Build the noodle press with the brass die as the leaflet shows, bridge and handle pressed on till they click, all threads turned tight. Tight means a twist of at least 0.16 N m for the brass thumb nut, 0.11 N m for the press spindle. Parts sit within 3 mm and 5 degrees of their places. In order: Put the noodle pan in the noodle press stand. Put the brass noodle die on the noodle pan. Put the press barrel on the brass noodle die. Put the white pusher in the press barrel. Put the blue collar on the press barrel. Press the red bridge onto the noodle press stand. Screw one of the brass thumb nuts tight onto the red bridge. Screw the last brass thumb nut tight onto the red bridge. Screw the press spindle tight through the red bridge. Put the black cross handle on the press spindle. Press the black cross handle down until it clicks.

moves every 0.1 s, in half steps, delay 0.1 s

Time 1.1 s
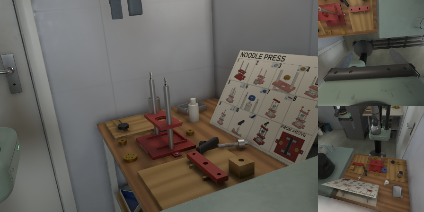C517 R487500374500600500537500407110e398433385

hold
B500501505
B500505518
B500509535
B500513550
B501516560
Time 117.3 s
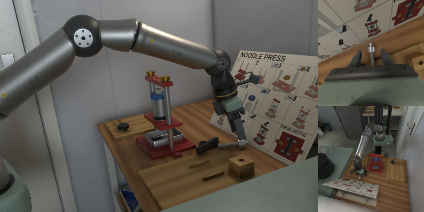C517 R554592441526597503506502400056e456508418

R508546501500496500500
R506536500
R504520499
hold
hold
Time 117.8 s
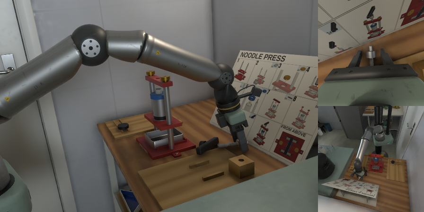C517 R556601441525597504509502400056e459513418

R500500500500500500460
R500500500500500500460
R500500500500500500460
R500500500500500500471
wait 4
R496476499500498500500
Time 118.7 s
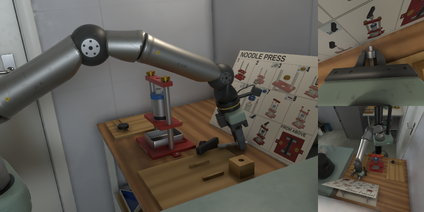C517 R556601441526597504509502400029e459513418

R487454494502496501500
R454450474505492497500
R418466454509488497500
R398474445512484496500e431402422
R393486441512482496500e429418415
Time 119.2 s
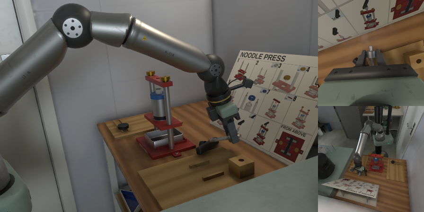C517 R546592436527596509515505401029e450498411

R392496439512480496500e429432415
R394502440513480494500e431446414
R396510440511482493500e434460413
R402514445511484493500e440474415
R425512458508488494500
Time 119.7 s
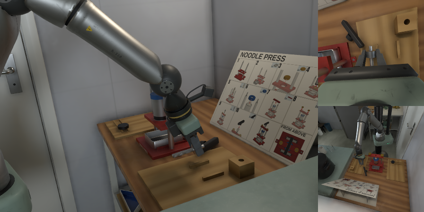C517 R517592419530592524533514407029e431480387

R451508471505492497500
R475504486
hold
hold
hold
